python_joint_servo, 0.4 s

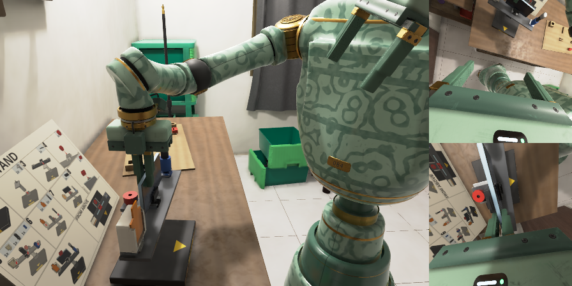R joints 75 21 -59 69 111 -131 39, 577 -176 1001, -1 -1 -100, -74 67 0, 7. L joints 107 42 -63 131 -107 106 29, 336 84 1230, 21 -38 -90, -55 -81 21, 110. Torso joints 366. Base. Camera 791 314 1302, -57 -72 -39, -78 63 0
right.servo_j([1.311, 0.371, -1.024, 1.201, 1.932, -2.291, 0.680])
right.gripper.move(0.007)
left.servo_j([1.872, 0.736, -1.100, 2.288, -1.875, 1.852, 0.503])
left.gripper.move(0.110)
torso.move(0.366)
base.move(0.000, 0.000, 0.000)

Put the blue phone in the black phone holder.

right.servo_j([1.309, 0.373, -1.025, 1.203, 1.932, -2.290, 0.680])
right.gripper.move(0.024)
